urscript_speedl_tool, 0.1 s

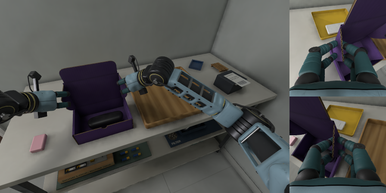R -87 359 454, -62 63 47, 70 16 70, 0, tips 18 -8 131, 19 6 131, -19 7 130, -19 -7 130. L -303 360 376, 16 63 76, 98 -16 -8, 0, tips 19 8 131, 19 -7 130, -19 -7 130, -19 7 131. Base. Head -16 42. Camera 520, 0 68 74, 100 0 0

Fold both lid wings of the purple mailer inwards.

speedl(in_tool([-0.031, -0.031, -0.001, 0.01, 0.52, 0.31]), a=5) # right
rq_move(255) # right
set_thumb([0.000, 0.000, 0.000]) # right
set_index([0.000, 0.000, 0.000]) # right
set_middle([0.000, 0.000, 0.000]) # right
set_ring([0.000, 0.000, 0.000]) # right
speedl(in_tool([-0.032, 0.021, -0.003, 0.07, 0.38, -0.25]), a=5) # left
rq_move(255) # left
set_thumb([0.000, 0.000, 0.000]) # left
set_index([0.000, 0.000, 0.000]) # left
set_middle([0.000, 0.000, 0.000]) # left
set_ring([0.000, 0.000, 0.000]) # left
set_base([0.000, 0.000, 0.00])
set_head([0.00, 0.00])
